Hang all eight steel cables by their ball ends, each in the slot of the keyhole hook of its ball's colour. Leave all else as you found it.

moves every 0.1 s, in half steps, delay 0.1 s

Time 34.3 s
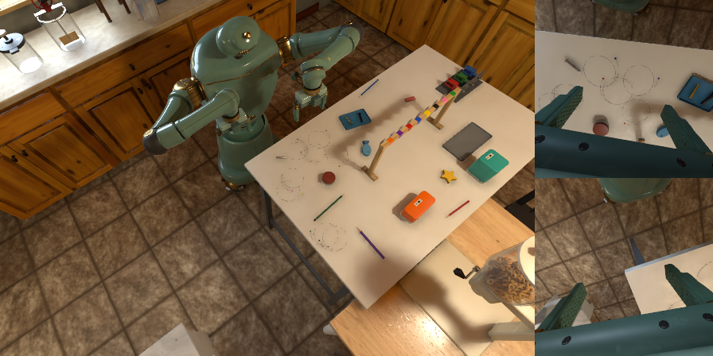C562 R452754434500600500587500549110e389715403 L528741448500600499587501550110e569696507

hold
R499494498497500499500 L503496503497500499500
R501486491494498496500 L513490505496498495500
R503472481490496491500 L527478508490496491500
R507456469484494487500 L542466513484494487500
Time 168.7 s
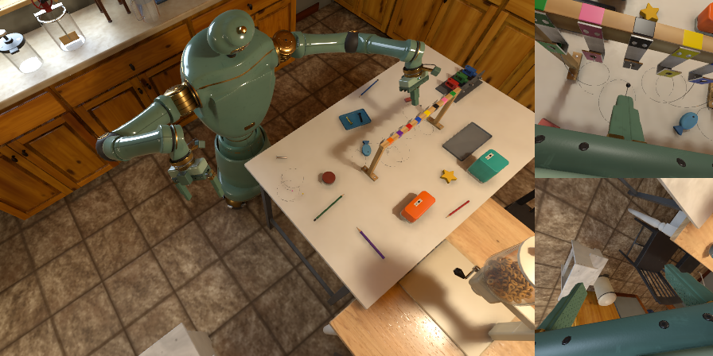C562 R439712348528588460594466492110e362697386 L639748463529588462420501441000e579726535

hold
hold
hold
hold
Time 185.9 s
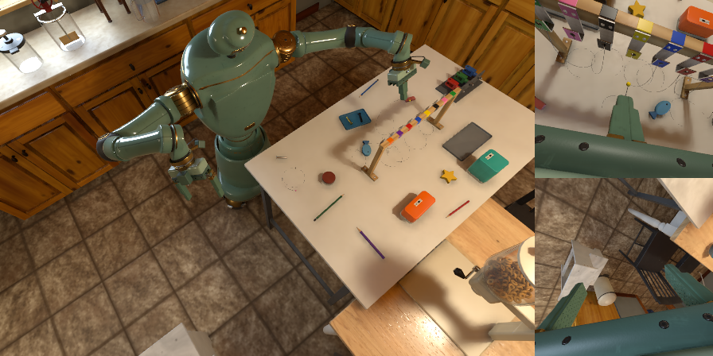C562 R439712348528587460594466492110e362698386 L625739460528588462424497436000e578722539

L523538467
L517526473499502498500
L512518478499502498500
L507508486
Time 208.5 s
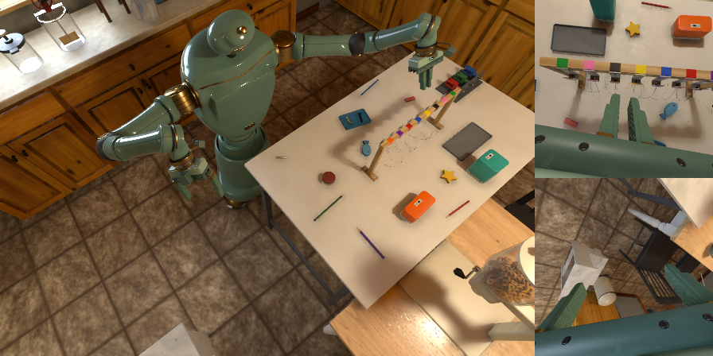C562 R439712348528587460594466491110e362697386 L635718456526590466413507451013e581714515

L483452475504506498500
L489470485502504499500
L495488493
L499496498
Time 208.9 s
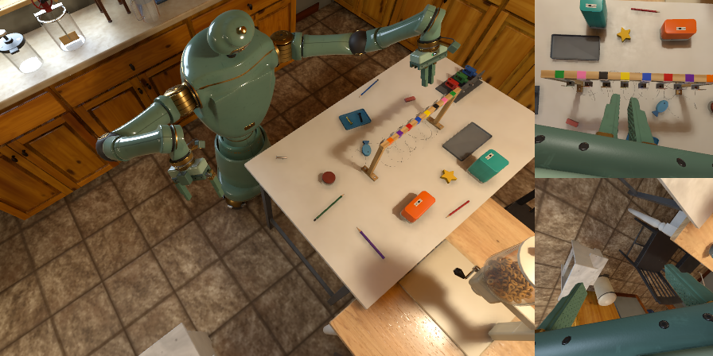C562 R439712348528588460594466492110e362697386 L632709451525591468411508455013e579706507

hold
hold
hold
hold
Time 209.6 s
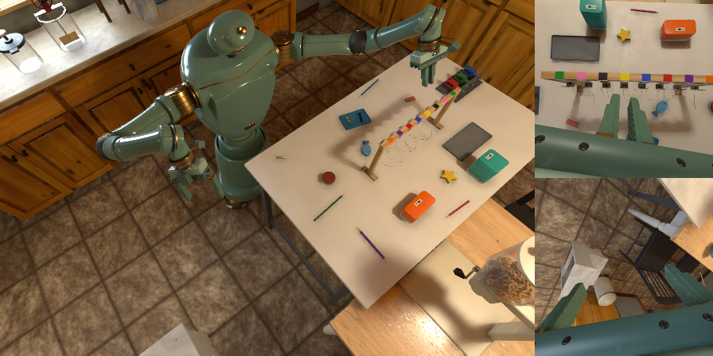C562 R439712348528588460594466491110e362697386 L632709450525591468411509455013e579706506

done
